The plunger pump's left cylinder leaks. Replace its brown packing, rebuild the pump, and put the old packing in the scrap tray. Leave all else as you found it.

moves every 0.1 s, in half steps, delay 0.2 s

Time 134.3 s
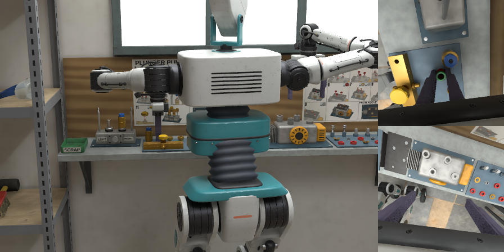C514 R619603784500600500598500519128e666553728 L466653800500600500494500600023e418577743

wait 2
L500486500
L500466500
L500440500
L500420500
L500404500
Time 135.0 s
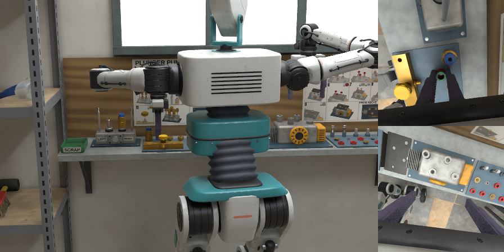C514 R619603784500600500598500519128e666553728 L466648800500600500494500600023e418576743

L497396500
L482396500
L462404502
L433428502
L411454505e472476464
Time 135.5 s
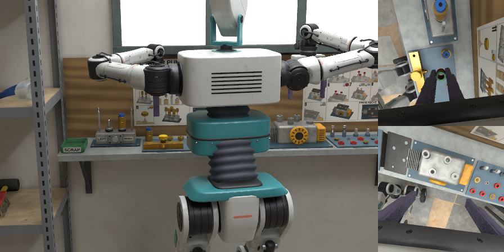C514 R619603784500600500598500519128e666553728 L463621800500600500494500600023e417565743

L395478505
L390494506
L388500507
L391502507
L397506506
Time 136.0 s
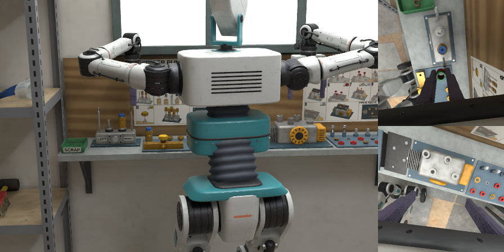C514 R619603784500600500598500519128e666553728 L437612801501600500494500600023e410560734

L405516505
L432542504
L460564501
L484562500
L497544500
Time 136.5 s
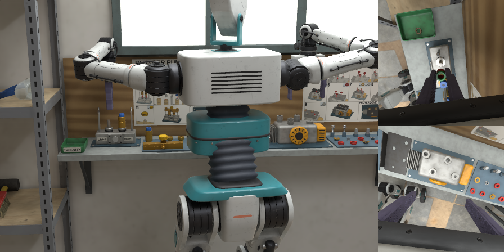C514 R619603784500600500598500519128e666553728 L414619802500600499494501600023e407562729

L500524500
hold
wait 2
L502502501500500500507
L503506500
L501510498
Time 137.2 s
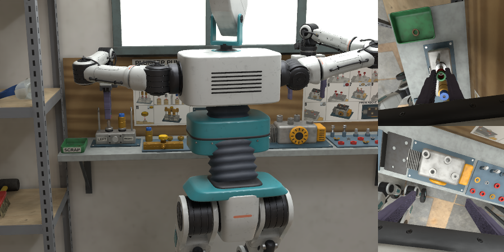C514 R619603784500600500598500519128e666553728 L413627803500600500494500600023e406566728

L501512498
L500512500
L500512500
L500510500
L500510500
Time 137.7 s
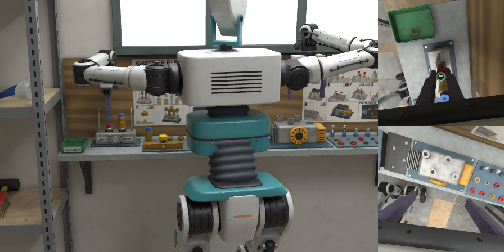C514 R619603784500600500598500519128e666553728 L413629802500600500494500600023e406567728

L500512500
L500514500
L500516500
L500516500
L500512500
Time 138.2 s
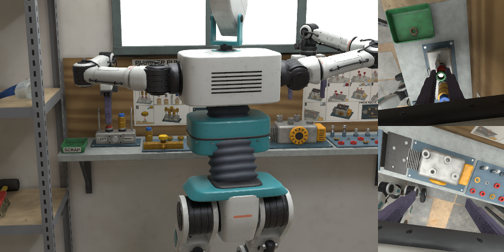C514 R619603784500600500598500519128e666553728 L413632802500600500494500600023e406568728

L500510500
L500510500
L500512500
L500510500
hold
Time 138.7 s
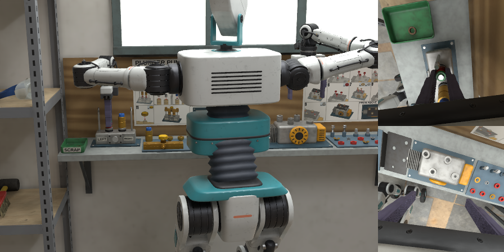C514 R619603784500600500598500519128e666553728 L413636802500600500494500600023e406570728

hold
L500502500500500500510
hold
hold
hold
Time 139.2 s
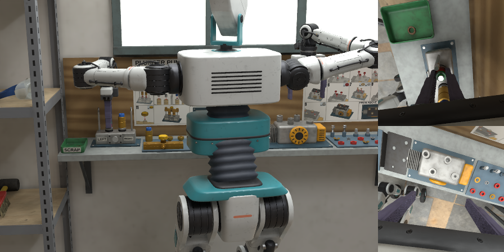C514 R619603784500600500598500519128e666553728 L413637802500600500494500600023e406570728

hold
hold
L500488500
L500468500
L502444501
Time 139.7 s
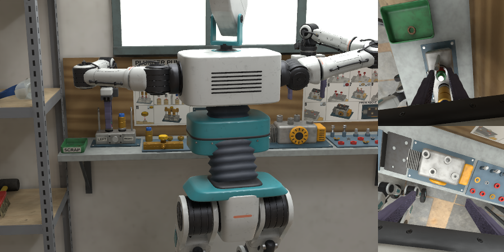C514 R619603784500600500598500519128e666553728 L413637802500600500494500600033e406570728

L503424500
L517416501
L539420503e510464510
L564440503500500500504
L586466506
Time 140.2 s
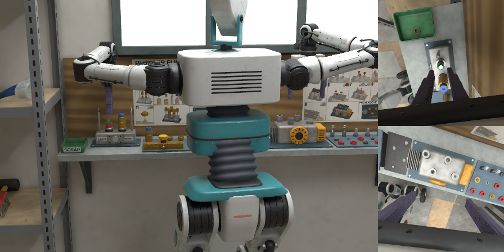C514 R619603784500600500598500519128e666553728 L416619803500600500494500600033e406565728

L599488506498500499506
L603498507
L601502505500500500503
L597506507
L580522506
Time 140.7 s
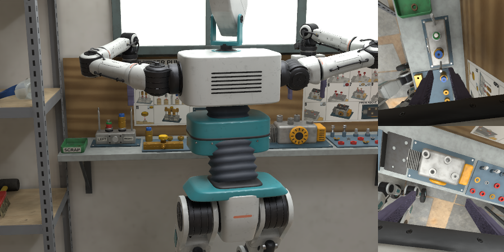C514 R619603784500600500598500519128e666552728 L440612804500600500494500600042e411560735

L552550503
L526574500
L510584500
L502576501
L500554500
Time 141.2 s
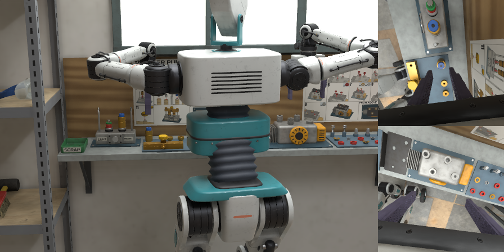C514 R619603784500600500598500519128e666553728 L455624805500600500494500600042e416564742

L500530500
L498512499
hold
hold
hold
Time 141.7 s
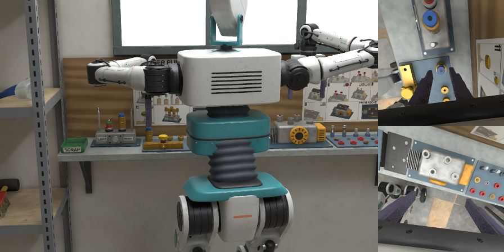C514 R619603784500600500598500519128e666553728 L455635805500600500494500600042e416570742

L500516500
L499532502
L499548502e502510501
L502552501e503512503
L502542501e503516503
L500530500
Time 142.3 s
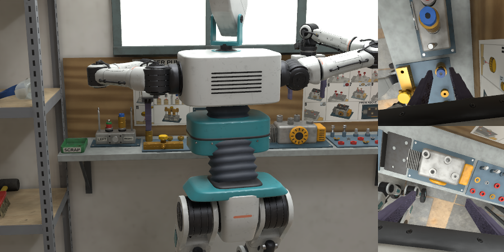C514 R619603784500600500598500519128e666553728 L455641805500600500494500600042e416572741

L498522499
L500514500
L500508500
hold
hold
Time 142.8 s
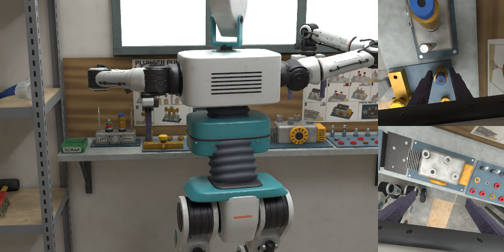C514 R619603784500600500598500519128e666553728 L455649806500600500494500600042e416575742

L500500500500500500460
L500500500500500500460
L500500500500500500460
L500500500500500500468
hold
hold
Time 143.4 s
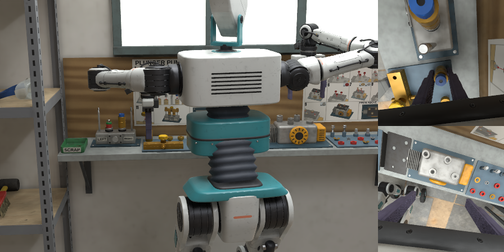C514 R619603784500600500598500519128e666553728 L455650806500600500494500600032e416575742

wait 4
L500482500
L500460500
L502432501
L500412500
L500398500
L500394500
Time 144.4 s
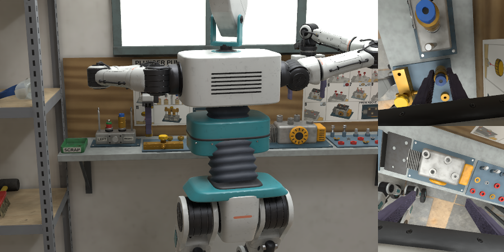C514 R619603784500600500598500519128e666553728 L455642806500600500494500600032e416572741

L499394502
L493400499
L470424496
L443452497
L416478496
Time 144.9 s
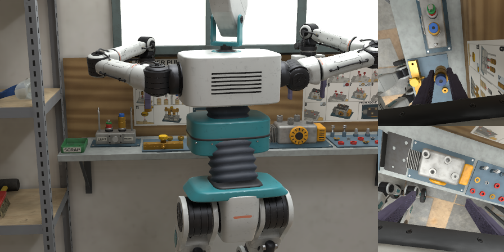C514 R619603784500600500598500519128e666553728 L454614805500600500494500600032e416561742

L400494493
L393498492
L394500494
L401510494
L414524494
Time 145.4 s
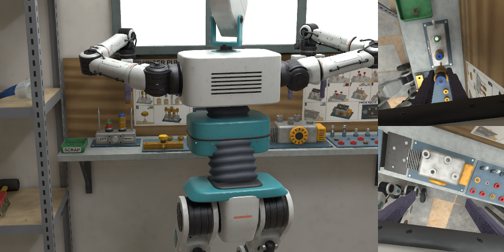C514 R619603784500600500598500519128e666553728 L432608804500600500494500600032e410559734

L444548496e487512481
L471568497
L490562500
L499542502
L502518501
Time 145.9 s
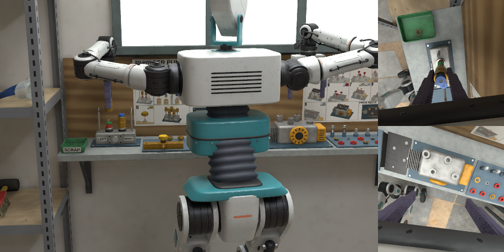C514 R619603784500600500598500519128e666553728 L413617802500600500494500600032e406562729

L501504498
hold
hold
L500506500
L500516500
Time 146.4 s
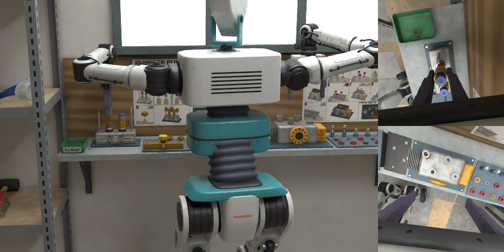C514 R619603784500600500598500519128e666553728 L413623802500600500494500600032e406565728

L500520500
L500518500
L500518500
L500518500
L500518500
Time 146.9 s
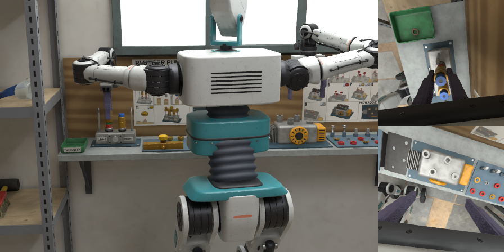C514 R619603784500600500598500519128e666553728 L413627803500600500494500600032e406566728

L500518500
L500518500
L500516500
L500510500
hold
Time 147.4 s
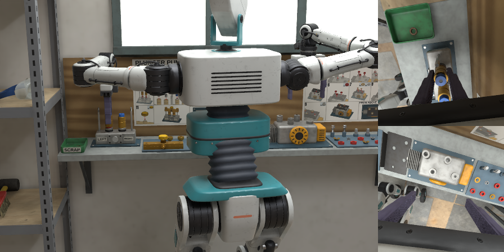C514 R619603784500600500598500519128e666553728 L413633803500600500494500600032e406568728

hold
L500500500
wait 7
L500498500500500500511
L500500500
hold
hold
hold
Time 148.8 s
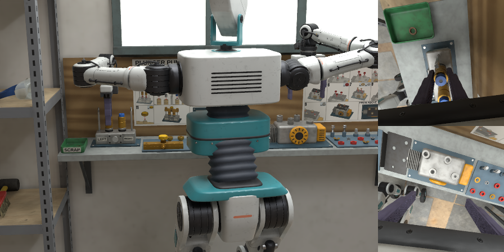C514 R619603784500600500598500519128e666553728 L413634803500600500494500600040e406569728

L500488500
L500470500
L500446500
L501424498
L514420496
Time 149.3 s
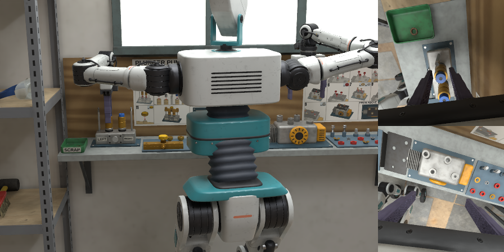C514 R619603784500600500598500519128e666553728 L413629803500600500494500600043e406568728

L533430488500500500503
L556454479
L579478469
L593494465
L597500463
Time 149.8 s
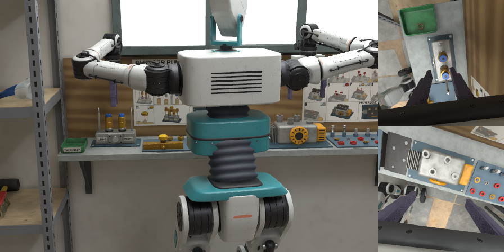C514 R619603784500600500598500519128e666553728 L420613800500600501494499600046e406562727

L597502463
L600502463e510492516
L600502463497500497503
L599500464
L599504464
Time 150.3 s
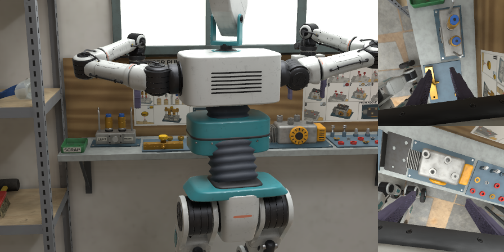C514 R619603784500600500598500519128e666552728 L448612789499600501494499600046e406561728

L597512463498500499504
L586532467
L571558473
L549576481
L526584490
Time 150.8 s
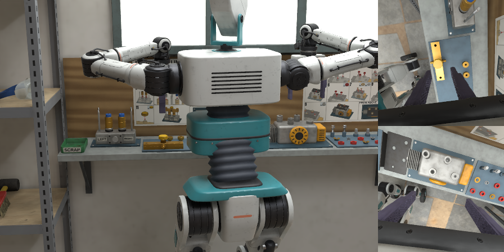C514 R619603784500600500598500519128e666552728 L474617780499600500494500600050e412561737

L510574498
L503554500e495516496
L500528500e495504496
Re500500500 Le497504497
L500502500
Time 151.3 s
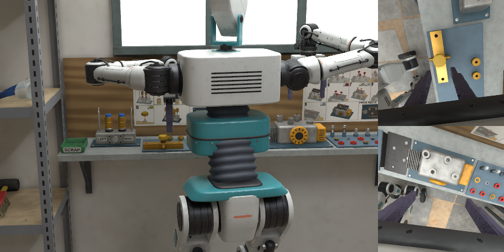C514 R619603784500600500598500519128e666553728 L479635778500600499494501600050e414569740

hold
hold
hold
L498516499
L497534500
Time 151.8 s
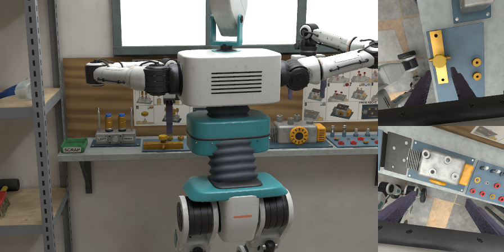C514 R619603784500600500598500519128e666553728 L479636778500600500494500600050e414570740

L498552499
L500560500
L500550500
L500534500
L500522500
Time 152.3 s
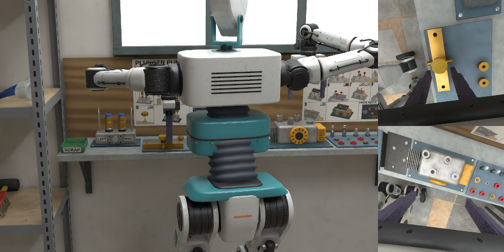C514 R619603784500600500598500519128e666553728 L479646778500600499494501600050e414575740

L500516500
L500508500
hold
hold
L500500500500500500460
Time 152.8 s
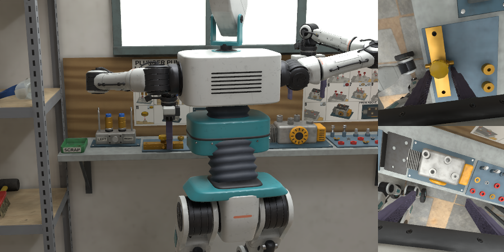C514 R619603784500600500598500519128e666553728 L478652778500600500494500600050e415577739

L500500500500500500460
L500500500500500500460
hold
hold
L500500500500500500466
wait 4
L500482500
L500460500
L500426503
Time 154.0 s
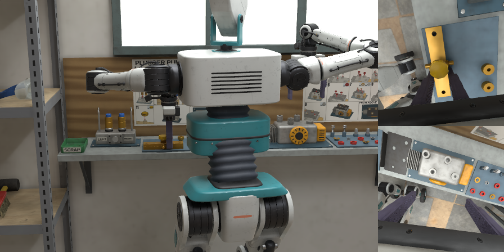C514 R619603784500600500598500519128e666553728 L478652778500600500494500600034e415577739

L500400500502500501500
L500388500
L499388502e500446503
L489388507e503442500
L477392512e499448494
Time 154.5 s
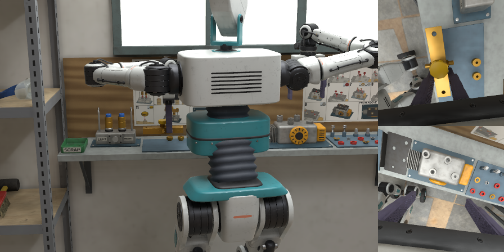C514 R619603784500600500598500519128e666553728 L478633778501600500494500600034e414569739

L451412522e493468487
L427434536e485474477
L411466543
L405486547
L401494548
